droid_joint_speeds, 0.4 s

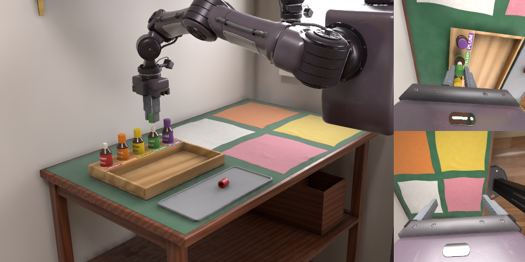R joints 150 42 -132 118 -74 38 -115, 420 -212 262, 0 0 -100, -100 -1 0, 110. L joints 106 5 -132 42 -73 39 38, 655 164 133, 0 0 -100, -100 -1 0, 21. Torso joints 684. Base. Camera -446 1172 598, 64 -70 -33, -74 -67 -3

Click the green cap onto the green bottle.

[0.00, 0.00, 0.00, 0.00, 0.00, 0.00, 0.00, 0.00, 0.01, 0.03, 0.02, 0.05, 0.00, -0.03, 0.02, 0.90, 0.000, 0.000, 0.000, 0.000]
